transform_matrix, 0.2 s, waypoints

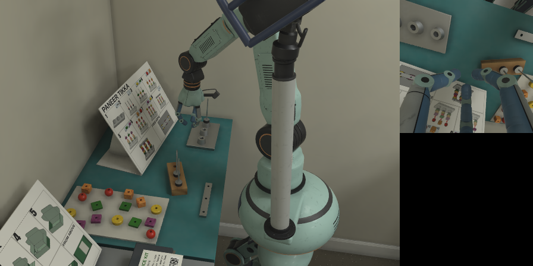R 325 -107 180, 1 -1 -100, 1 100 -1, 21, tips 0 -19 147, 16 9 146, -16 9 146. Base. Camera -152 996 978, 30 -76 -58, -92 -39 4
matrix: -1.000 0.008 0.007 0.325 0.008 1.000 -0.008 -0.107 -0.007 -0.008 -1.000 0.180; gripper: 0.021; thumb: 0.000 -0.019 0.147; index: 0.016 0.009 0.146; middle: -0.016 0.009 0.146
base: 0.000 0.000 0.000

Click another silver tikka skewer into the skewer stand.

matrix: -0.999 -0.053 0.009 0.320 -0.053 0.999 0.001 -0.055 -0.009 0.001 -1.000 0.177; gripper: 0.022; index: 0.016 0.010 0.146; middle: -0.016 0.010 0.146
